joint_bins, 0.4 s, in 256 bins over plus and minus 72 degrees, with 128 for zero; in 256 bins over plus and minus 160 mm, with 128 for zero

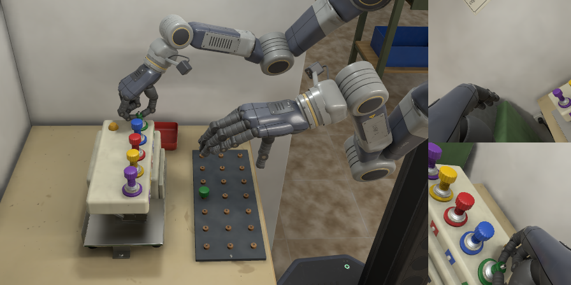R joints 23 46 -37 71 31 -71 -7, 636 -169 966, 0 0 -100, 93 36 0, 4, tips 17 33 106, 18 59 108, 6 45 62, -10 43 56, -22 42 51. L joints -55 29 60 136 -9 -85 -22, 467 191 1138, 47 0 -88, -88 -1 -47, 96, tips 15 12 123, 21 -106 124, 4 -106 125, -13 -107 122, -28 -104 102. Torso joints 667. Base. Camera 610 819 1661, -13 -78 -62, -99 14 4

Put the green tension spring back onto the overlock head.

128 128 128 128 128 128 128 17 128 123 130 127 135 131 128 128 128 128 128 128 128 128 128 128 128 128 128 128 128 128 255 128 128 128 128 128 128 128 128 128 128 128 128 128 128 128 128 128 128 128
